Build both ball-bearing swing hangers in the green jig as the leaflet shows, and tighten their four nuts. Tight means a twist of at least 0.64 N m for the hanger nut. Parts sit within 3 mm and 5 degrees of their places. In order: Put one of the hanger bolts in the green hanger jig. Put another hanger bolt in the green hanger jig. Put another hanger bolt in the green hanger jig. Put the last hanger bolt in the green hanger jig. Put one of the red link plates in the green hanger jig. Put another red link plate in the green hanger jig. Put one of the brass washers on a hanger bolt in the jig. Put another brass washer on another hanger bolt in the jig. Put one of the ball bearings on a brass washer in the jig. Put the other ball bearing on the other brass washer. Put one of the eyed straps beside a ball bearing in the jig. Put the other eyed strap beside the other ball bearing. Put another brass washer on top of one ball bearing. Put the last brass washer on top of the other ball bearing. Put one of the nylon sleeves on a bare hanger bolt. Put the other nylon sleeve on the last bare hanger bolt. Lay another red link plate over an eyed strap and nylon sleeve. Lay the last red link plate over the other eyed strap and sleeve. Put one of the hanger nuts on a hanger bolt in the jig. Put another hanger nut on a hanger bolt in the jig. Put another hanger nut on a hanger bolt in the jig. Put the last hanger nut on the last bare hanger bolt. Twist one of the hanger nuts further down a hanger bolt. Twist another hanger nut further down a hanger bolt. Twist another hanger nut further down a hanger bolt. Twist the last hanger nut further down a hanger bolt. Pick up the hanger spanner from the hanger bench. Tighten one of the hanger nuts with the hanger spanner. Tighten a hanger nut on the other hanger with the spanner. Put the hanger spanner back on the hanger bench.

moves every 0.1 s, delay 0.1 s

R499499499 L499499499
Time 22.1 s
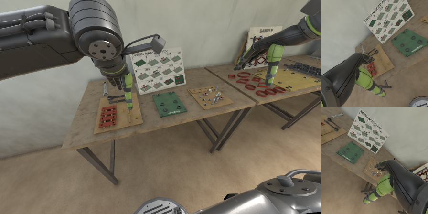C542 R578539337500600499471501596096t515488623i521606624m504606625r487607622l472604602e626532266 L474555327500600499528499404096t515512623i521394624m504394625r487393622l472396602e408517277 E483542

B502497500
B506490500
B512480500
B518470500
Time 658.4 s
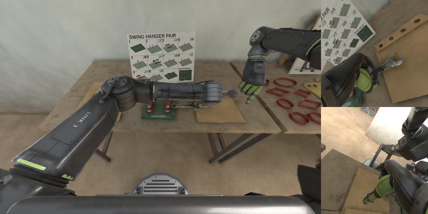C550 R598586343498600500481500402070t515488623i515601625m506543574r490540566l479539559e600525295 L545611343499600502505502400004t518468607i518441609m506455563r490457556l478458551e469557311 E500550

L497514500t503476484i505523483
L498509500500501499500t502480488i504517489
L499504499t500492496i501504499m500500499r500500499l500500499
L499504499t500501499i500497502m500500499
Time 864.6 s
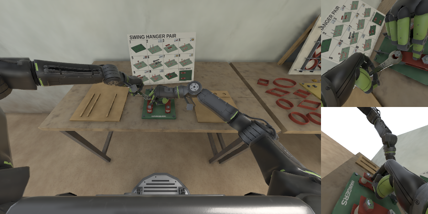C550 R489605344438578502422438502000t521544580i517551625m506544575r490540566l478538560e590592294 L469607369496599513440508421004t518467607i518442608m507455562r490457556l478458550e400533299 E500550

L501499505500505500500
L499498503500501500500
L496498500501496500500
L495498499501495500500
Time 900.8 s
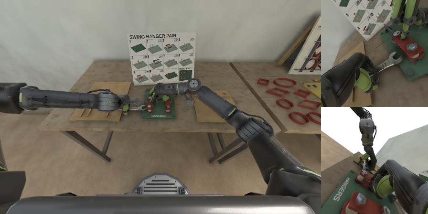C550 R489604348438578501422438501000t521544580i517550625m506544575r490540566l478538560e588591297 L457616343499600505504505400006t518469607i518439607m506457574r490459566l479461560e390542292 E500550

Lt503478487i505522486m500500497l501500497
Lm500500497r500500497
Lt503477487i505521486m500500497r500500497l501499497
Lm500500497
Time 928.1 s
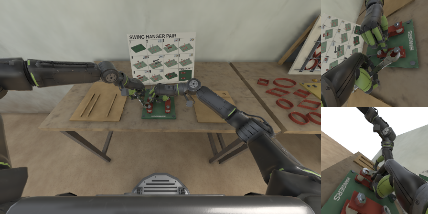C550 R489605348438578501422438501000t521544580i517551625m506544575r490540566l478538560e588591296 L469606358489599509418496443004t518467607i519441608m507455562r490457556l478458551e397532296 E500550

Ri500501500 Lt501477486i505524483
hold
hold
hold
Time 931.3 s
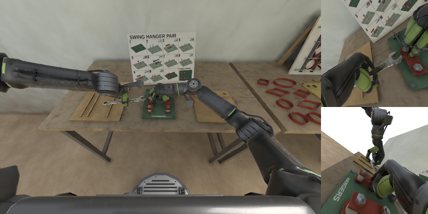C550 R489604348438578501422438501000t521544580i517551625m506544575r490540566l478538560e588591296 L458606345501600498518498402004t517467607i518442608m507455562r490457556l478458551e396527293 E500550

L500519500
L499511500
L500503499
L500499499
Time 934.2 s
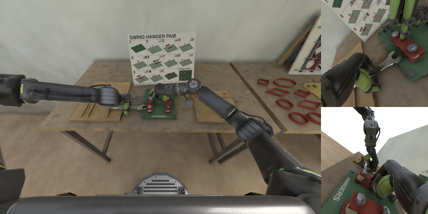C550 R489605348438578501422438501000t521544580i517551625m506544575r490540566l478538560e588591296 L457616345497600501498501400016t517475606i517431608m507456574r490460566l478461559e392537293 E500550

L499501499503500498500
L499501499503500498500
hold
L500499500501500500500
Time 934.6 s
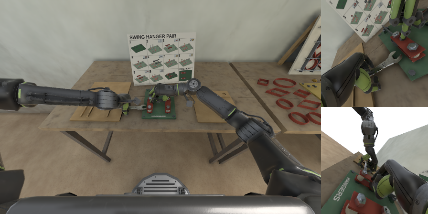C550 R489605348438578501422438501000t521544580i517551625m506544575r490540566l478538560e588591296 L457617345500600505498505400016t517475606i517431608m507456574r490460566l479461560e390539292 E500550

hold
Lt501495500i501505500
hold
Li501505500
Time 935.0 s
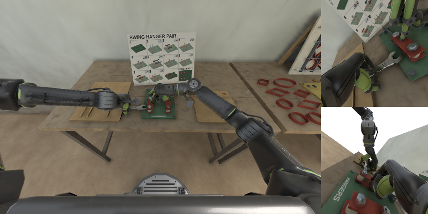C550 R489605348438578501422438501000t521544580i517551625m506544575r490540566l478538560e588591296 L457616345499600505498505400010t518471606i518435608m507456574r490460566l479461560e390539292 E500550

Lt500498500i500505500
Ri500501500 Li500505500
Lt499503500i500505500
Lt500501499i501502499
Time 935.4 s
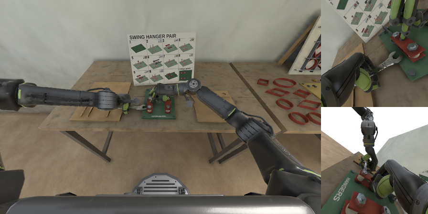C550 R489605348438578501422438501000t521544580i517551625m506544575r490540566l478538560e588591296 L457616345499600505498505400008t517471606i518440608m507456574r490460566l479461560e390539292 E500550

Lt501491495i502509494m500500498r500500498l500500498
Lt502481491i503516489m500500497r500500497
Lt503477489i504519487m500500497l500500497
Lt502480490m500500497r500500497l501500497
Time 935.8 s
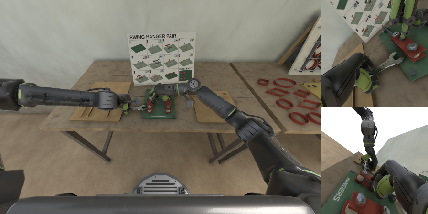C550 R489605348438578501422438501000t521544580i517551625m506544575r490540566l478538560e588591296 L457617345499600505498505400003t517467605i520441606m507456571r490460563l479461557e390539292 E500550

Lt503478489i503521487m500500497r500500497
Lm500500497l501499498
Lm500500497r500500497l500500498
Lt504479487m500500497l500500498
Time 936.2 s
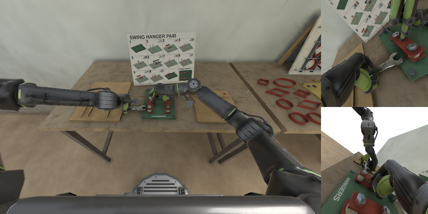C550 R489605348438578501422438501000t521544580i517551625m506544575r490540566l478538560e588591296 L457616345499600505498505400003t517467606i518441607m507456567r491460560l479460555e390539292 E500550

hold
Lm500500497r500499497l500499498
hold
L500498500t502481489i504519488m500499498l500499498
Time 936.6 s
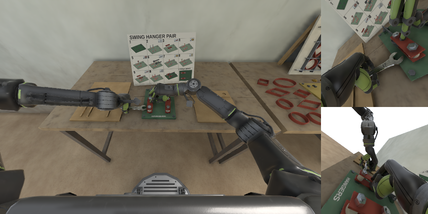C550 R489605348438578501422438501000t521544580i517551625m506544575r490540566l478538560e588591296 L457616345499600505498505400003t518467606i518441607m507456564r491459558l479459553e390539292 E500550

L500495500t502483490i504518489r499499499
L500492500t502484491i503517490m500499499l500499499
Ri499500499 L499488499t502485491r499499499
L499485499t502486492i503516490r500498499
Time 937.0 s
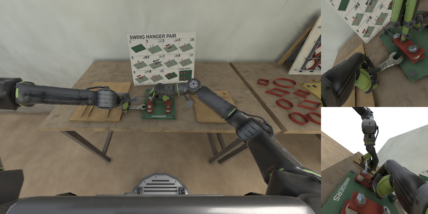C550 R489605348438578501422438501000t521544580i517551625m506544575r490540566l478538560e588591296 L457613345499600505498505400004t517467606i519441608m507455563r490459556l478458551e390537291 E500550

L500482500i502516490
L501480500e500487496
L500480500t502487493i502515491
L500485500
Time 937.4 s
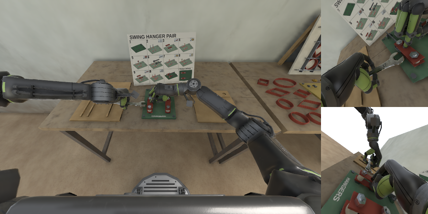C550 R489604348438578501422438501000t521544580i517550625m506544575r490540566l478538560e588591297 L457605345499600505498505400004t518467606i518441608m507455563r490457556l478458551e389533289 E500550

L500492500
Ri500501500
hold
hold
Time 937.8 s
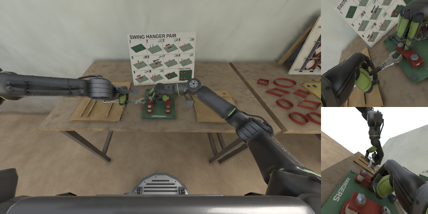C550 R489604348438578501422438501000t521544580i517550625m506544575r490540566l478538560e588591296 L457604345499600505498505400004t518467606i518441608m507455563r490457556l478458551e389532289 E500550

L501500496500496498500
L503501491500491496500
L507501483500484497500
L510500477500478499500
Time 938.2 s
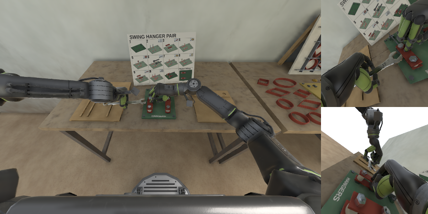C550 R489604348438578501422438501000t521544580i517550625m506544575r490540566l478538560e588591297 L459604341502600505512505401004t518467606i518441608m507455563r490457556l478458551e391533290 E500550

Ri499501500 L513499473500474500500e530493525
L515499471500471501500e538491529
L518498471500470501500
L519498473499471501500
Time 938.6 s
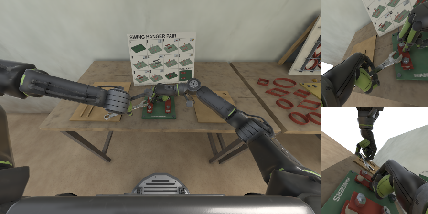C550 R489604348438578501422438501000t521544580i517551625m506544575r490540566l478538560e588591297 L466604328499600507556506417004t518467606i518441608m507455563r490457556l478458551e406531302 E500550

L521498475499472500500e549499524
L521499477499473500500e551491518
L518499482499477501500e545486511
L514498487500482501500e536485505
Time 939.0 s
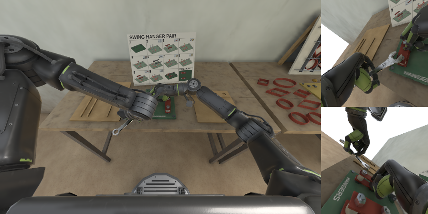C550 R489605348438578501422438501000t521544580i517551625m506544575r490540566l478538560e588591296 L473604320497600506580506441004t518467606i518441608m507455563r490457556l478458551e426528310 E500550

L509498492500488499500e522488501
L505499496499492498500e510491499
L505500500498493496500e506492498
L506501503499492494500e502496499
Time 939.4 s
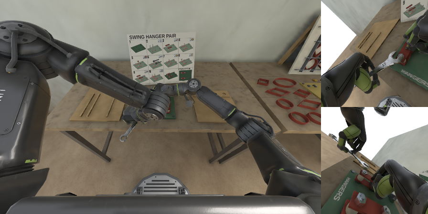C550 R489604348438578501422438501000t521544580i517551625m506544575r490540566l478538560e588591296 L477604318499600505589503454004t518467606i518441608m507455563r490457556l478458551e433523310 E500550

L506502503499492494500
L505503503499493495500
Ri500500499 L503501502499496496500
hold
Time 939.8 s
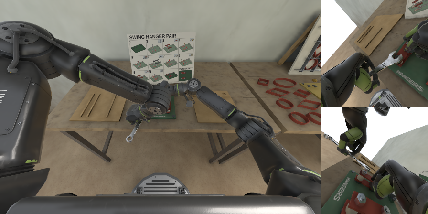C550 R489605348438578501422438501000t521544580i517551625m506544575r490540566l478538560e588591296 L480605319506600503593495463004t518467606i518441608m507455563r490457556l478458551e432525310 E500550

L499499499
hold
hold
Ri500499499 L499499500
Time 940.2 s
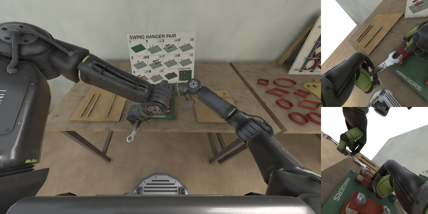C550 R489605348438578501422438501000t521544580i517551625m506544575r490540566l478538560e588591296 L480605319506600503593495463004t518467606i518441608m507455563r490457556l478458551e432525310 E500550

hold
L498499500t500487493
hold
hold
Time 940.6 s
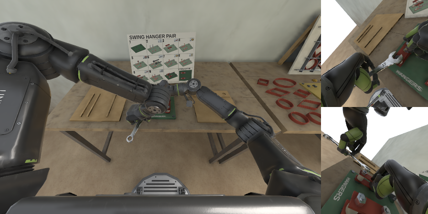C550 R489605348438578501422438501000t521544580i517551625m506544575r490540566l478538560e588591296 L480605319506600503593495463004t517467606i518441608m507455563r490457556l478458551e432525310 E500550

hold
L500503500500499500500
L501506501500498500500
L501506500
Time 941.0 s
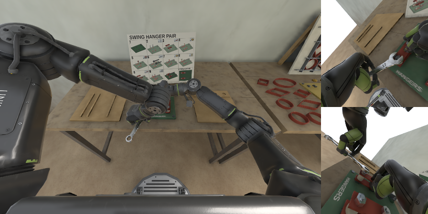C550 R489605348438578501422438501000t521544580i517551625m506544575r490540566l478538560e588591296 L480606319506600504593495464004t517467606i518441608m507455563r490457556l478458551e433526311 E500550

L500504500
L501502500500500501500
L502500499500500502500e511497500
L503500498500499504500e523481496
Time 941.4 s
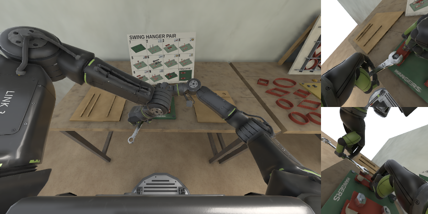C550 R489605348438578501422438501000t521544580i517551625m506544575r490540566l478538560e588591296 L481608319505600503593497464004t517467606i518441608m507455563r490457556l478458551e435526311 E500550

L502499499501498505500e533467490
L502498499501497506500e533471489
L501498499500497505500e524483492
L498499500500500503500
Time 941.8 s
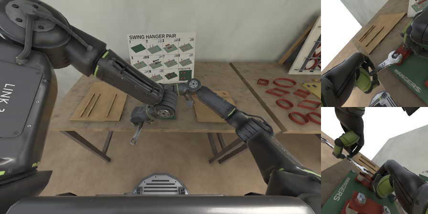C550 R489605348438578501422438501000t521544580i517551625m506544575r490540566l478538560e587591297 L481608319496600505595506468004t517467606i518441608m507455563r490457556l478458551e447515307 E500550

Ri500499499 L495500501500504501500e496501501
Ri500499499 L494500501500506500500e489506503
L495500501500505500500e490507503
L498501500500501500500
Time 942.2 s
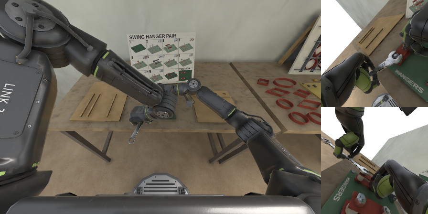C550 R489604348438578501422438501000t521544580i517551625m506544575r490540566l478538560e588591296 L480608319495600505592506462004t517467606i518441608m507455563r490457556l478458551e445517308 E500550

L501501499500497500500
L501500499
hold
hold
